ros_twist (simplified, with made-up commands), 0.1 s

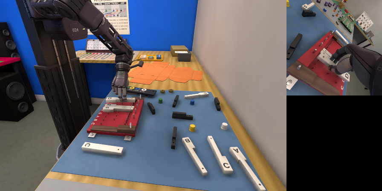R 484 -184 57, -1 0 -100, 26 -97 0, 10, tips 12 29 104, 20 51 105, 5 51 105, -9 36 47, -18 35 42. Base. Camera 802 -698 374, -36 81 -46, 92 39 -2

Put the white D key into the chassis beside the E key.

twist: {linear: {x: -0.001, y: -0.002, z: -0.010}, angular: {x: -0.03, y: 0.01, z: -0.05}}
gripper: {position: 0.000}
thumb: {thumb_x: 0.000, thumb_y: 0.000, thumb_z: 0.000}
index: {index_x: 0.000, index_y: 0.000, index_z: 0.000}
middle: {middle_x: 0.000, middle_y: 0.000, middle_z: 0.000}
ring: {ring_x: 0.000, ring_y: 0.000, ring_z: 0.000}
little: {little_x: 0.000, little_y: 0.000, little_z: 0.000}
cmd_vel: {linear: {x: 0.000, y: 0.000}, angular: {z: 0.00}}
